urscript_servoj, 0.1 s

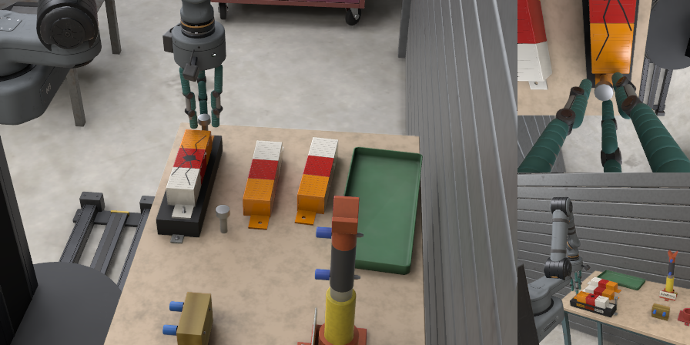R joints 5 -23 19 142 -5 21 -121, 439 60 97, 0 0 -100, -73 -69 0, 34. Torso joints 727. Base. Camera 771 -1343 1084, -12 78 -62, 99 14 -2
servoj([0.0801, -0.3961, 0.3402, 2.4848, -0.0941, 0.3696, -2.1067])
rq_move(186)
set_torso([0.727])
set_base([0.000, 0.000, 0.0000])

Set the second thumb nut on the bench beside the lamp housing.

servoj([-0.0336, -0.2052, 0.3302, 2.5088, -0.0844, 0.3530, -1.7135])
